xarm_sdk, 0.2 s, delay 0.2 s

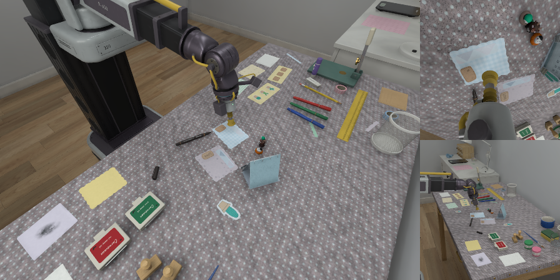R 696 3 47, 24 0 -97, 95 -22 23, 40. Camera 933 -381 490, -42 50 -76, 77 64 0
arm.set_servo_cartesian([695.6, 2.9, 46.6, 166.5, -3.1, 77.5])
arm.set_gripper_position(850)

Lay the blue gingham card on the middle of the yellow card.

arm.set_servo_cartesian([695.7, 5.1, 9.8, 177.6, -0.2, 77.2])
arm.set_gripper_position(0)
